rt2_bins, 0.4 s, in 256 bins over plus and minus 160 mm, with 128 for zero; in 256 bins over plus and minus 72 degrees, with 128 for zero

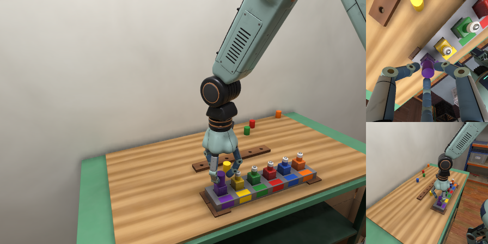R 372 147 958, 1 0 -100, -97 -24 -1, 34, tips 0 -25 146, 22 13 147, -22 12 146. Base. Camera -115 401 1376, 87 -27 -42, -33 -94 -6

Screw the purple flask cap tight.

0 127 129 127 129 128 116 212 128 133 128 123 126 128 132 126 128 128 128 128
